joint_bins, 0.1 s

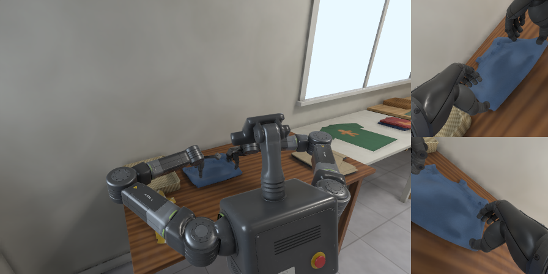R joints 114 42 -95 112 51 -71 74, 597 -124 77, 19 1 -98, 98 7 19, 52, tips 15 13 124, 21 80 125, 4 80 125, -13 81 122, -27 83 109. L joints 118 39 -96 113 58 -63 65, 575 69 94, 18 -6 -98, -93 33 -19, 52, tips 15 -13 124, 21 -80 125, 4 -80 126, -13 -81 122, -28 -83 109. Torso joints 130. Base. Camera -303 322 701, 86 -28 -41, -33 -94 -5

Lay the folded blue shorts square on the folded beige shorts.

127 128 128 129 127 127 130 140 128 128 128 128 128 128 128 128 128 128 128 128 128 128 128 128 128 128 128 128 128 128 138 128 128 128 128 128 128 128 128 128 128 128 128 128 128 128 128 128 128 128
